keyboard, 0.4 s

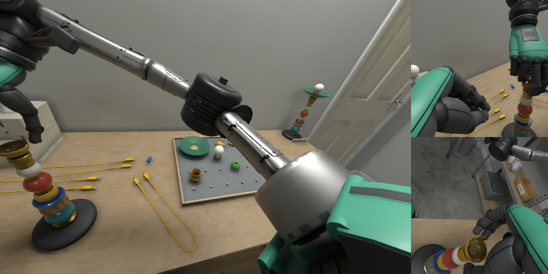R -308 203 202, 0 100 0, -34 0 -94, 43, tips 15 18 124, 24 76 125, 6 76 125, -10 40 66, -21 39 60. L -459 157 126, 59 79 19, -1 25 -97, 0, tips 14 -43 124, 22 -52 126, 4 -52 125, -12 -51 122, -28 -53 109. Base. Head -41 24. Camera 474, 8 55 83, 99 -15 0

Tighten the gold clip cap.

R> a1 x2 thumb 0 2 0 index 0 -2 0 middle 0 -2 0
